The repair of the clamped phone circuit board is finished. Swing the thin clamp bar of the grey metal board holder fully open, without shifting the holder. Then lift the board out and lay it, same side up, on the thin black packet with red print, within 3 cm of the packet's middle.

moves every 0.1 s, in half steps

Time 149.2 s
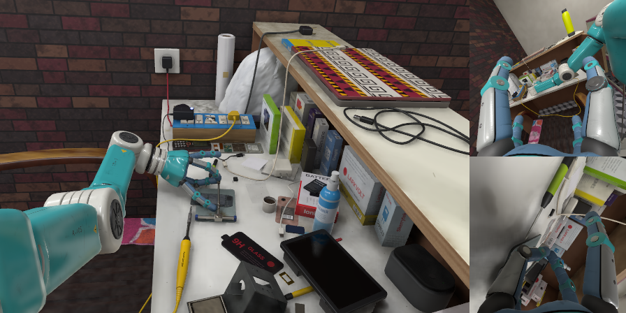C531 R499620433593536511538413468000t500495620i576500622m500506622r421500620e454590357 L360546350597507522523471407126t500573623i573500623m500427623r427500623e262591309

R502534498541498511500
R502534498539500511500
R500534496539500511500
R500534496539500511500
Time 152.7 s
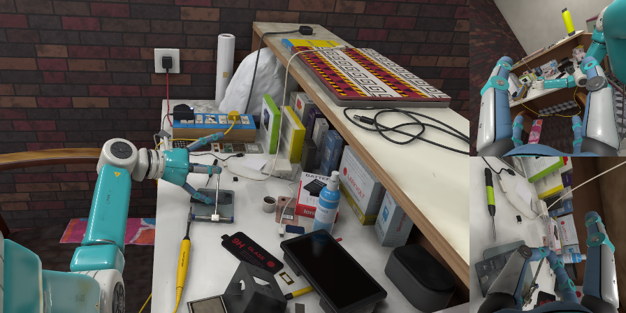C531 R499610427589527536544461419000t500496620i576500622m500505622r427500623e457611337 L360547352597507522523470407126t500573623i573500623m500427623r427500623e262591309

R499494494508500499500
R499494492508498499500
R499492492508498499500
R499492494508500499500
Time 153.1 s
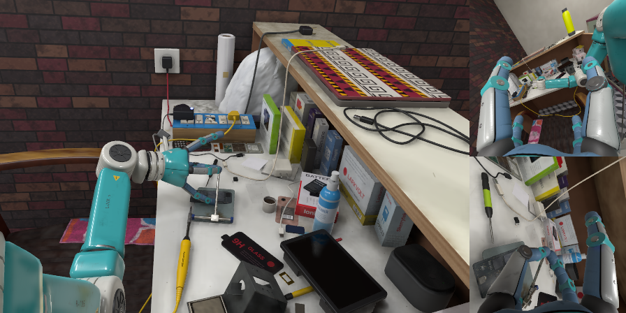C531 R500609426589524538545465418000t500496620i576500622m500505622r426500623e458612335 L360547352597507522523470407126t500573623i573500623m500427623r427500623e262591309

R499492494508500499500
R499492494506500499500t500519485m500470471r499500499
R500494496504500499500t500521482m500467467
Rt500517487m500472475
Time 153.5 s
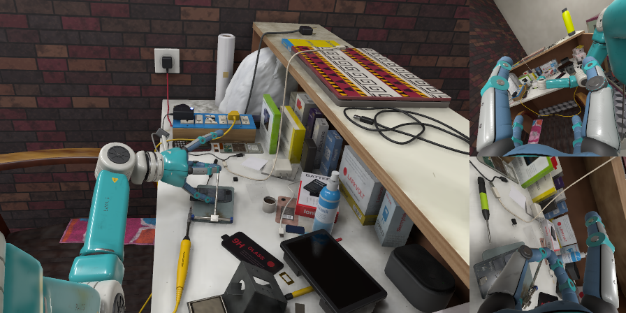C531 R499607425589522539545469416000t500500618i576500622m500503621r425500622e458613334 L360547352597507522523470407126t500573623i573500623m500427623r427500623e262591309

Rt500512492m500476479
Rt500512491i501500499m500474477r499500500
Rt500494506i520500486m500498502r478500487
Rt500495506
